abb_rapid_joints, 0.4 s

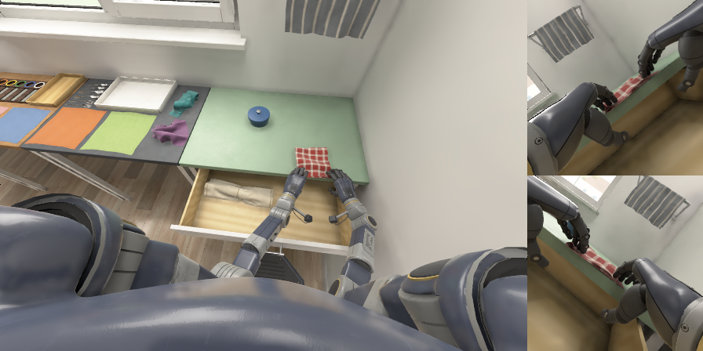R joints 64 2 -35 60 105 -51 -121, 512 -251 786, 66 24 -71, 66 24 71, 67, tips 15 6 124, 21 88 125, 4 88 125, -12 88 122, -27 89 109. L joints 92 -25 -102 46 -12 28 -15, 505 -121 786, 67 -24 -71, -66 24 -71, 63, tips 15 -10 125, 21 -87 125, 4 -88 125, -12 -84 122, -27 -83 111. Torso joints 662. Base. Head 7 60. Camera 98 6 1506, 49 6 -87, 12 -99 0
T_ROB_R: MoveAbsJ [64.1,1.5,-35.1,59.7,105.3,-50.9,-121.5], vmax, fine, tool0;
T_ROB_R: g_MoveTo 67.5;
T_ROB_R: Set_thumb [14.8,5.8,124.1];
T_ROB_R: Set_index [21.1,88.2,125.3];
T_ROB_R: Set_middle [4.4,88.3,124.9];
T_ROB_R: Set_ring [-12.4,88.4,121.5];
T_ROB_R: Set_little [-27.2,89.5,108.8];
T_ROB_L: MoveAbsJ [92.5,-25.1,-101.5,45.9,-12.0,28.0,-15.0], vmax, fine, tool0;
T_ROB_L: g_MoveTo 63.1;
T_ROB_L: Set_thumb [15.2,-9.9,124.6];
T_ROB_L: Set_index [21.0,-87.5,125.4];
T_ROB_L: Set_middle [4.0,-88.4,125.3];
T_ROB_L: Set_ring [-12.2,-83.9,121.9];
T_ROB_L: Set_little [-27.0,-82.6,110.9];
Set_torso [661.6];
Set_base [0.0,0.0,0.0];
Set_head [6.8,60.1];

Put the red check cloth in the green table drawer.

T_ROB_R: MoveAbsJ [65.8,-1.3,-33.2,62.0,101.6,-53.2,-120.7], vmax, fine, tool0;
T_ROB_R: g_MoveTo 64.9;
T_ROB_R: Set_thumb [14.8,7.8,124.6];
T_ROB_R: Set_index [21.1,86.6,125.3];
T_ROB_R: Set_middle [4.4,87.1,124.9];
T_ROB_R: Set_ring [-12.5,87.1,121.5];
T_ROB_R: Set_little [-27.7,88.4,108.8];
T_ROB_L: MoveAbsJ [88.2,-24.2,-98.6,48.2,-10.4,27.5,-15.6], vmax, fine, tool0;
T_ROB_L: g_MoveTo 64.9;
T_ROB_L: Set_thumb [15.2,-6.9,124.6];
T_ROB_L: Set_index [21.0,-86.5,125.4];
T_ROB_L: Set_middle [4.0,-86.6,125.3];
T_ROB_L: Set_ring [-12.2,-87.9,122.0];
T_ROB_L: Set_little [-27.0,-87.8,109.9];
